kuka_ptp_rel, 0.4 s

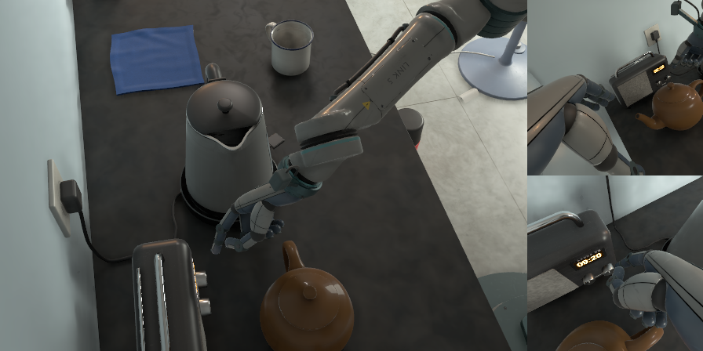R joints 98 9 69 53 78 56 -90, 736 47 129, 11 67 -74, 72 -57 -40, 0, tips 33 78 94, 29 110 115, 5 29 74, -8 26 69, -19 28 64. L joints 164 -12 -30 128 -92 55 66, 518 273 240, 26 -28 -92, -96 0 -27, 93, tips 15 10 122, 21 -103 119, 4 -105 123, -13 -106 119, -28 -102 98. Torso joints 695. Camera 754 466 935, -5 -58 -82, -100 8 0

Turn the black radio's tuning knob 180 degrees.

R: PTP_REL {A1 -2.75, A2 -3.07, A3 0.67, A4 -6.29, A5 1.44, A6 -0.07, A7 -2.46}
